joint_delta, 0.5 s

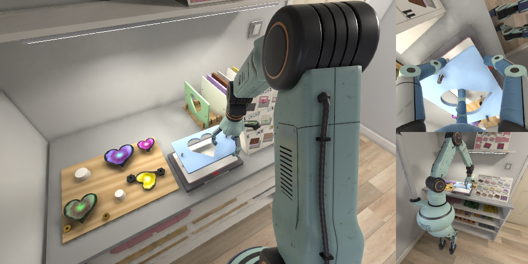R joints 22 25 110 6 41 -142, 428 -163 970, 0 3 -100, -44 90 3, 78, tips 0 -41 146, 43 26 146, -44 25 146. Torso joints 308. Base. Head -27 46. Camera 41 174 1561, 62 -31 -72, -45 -89 0

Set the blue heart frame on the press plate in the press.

R498560508510434485485t500526492i463481488m538478486 B500500500 E500501
